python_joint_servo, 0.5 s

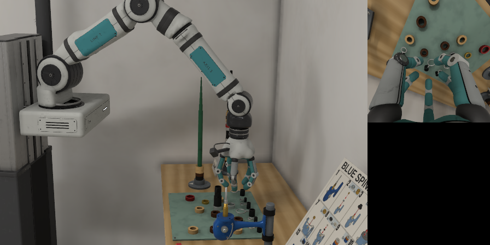R joints 7 47 92 0 41 -87, 634 -66 125, -1 1 -100, 18 98 0, 48, tips 0 -32 146, 30 -10 147, 19 26 147, -19 26 147, -30 -10 146. Torso joints 744. Camera 629 -1504 681, -11 96 -25, 99 11 1
arm.servo_j([0.118, 0.818, 1.612, 0.008, 0.717, -1.517])
arm.gripper.move(0.048)
arm.move_thumb(0.000, -0.032, 0.146)
arm.move_index(0.030, -0.010, 0.147)
arm.move_middle(0.019, 0.026, 0.147)
arm.move_ring(-0.019, 0.026, 0.147)
arm.move_little(-0.030, -0.010, 0.146)
torso.move(0.744)

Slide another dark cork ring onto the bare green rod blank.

arm.servo_j([0.139, 0.945, 1.544, 0.000, 0.653, -1.519])
arm.move_middle(0.018, 0.026, 0.147)
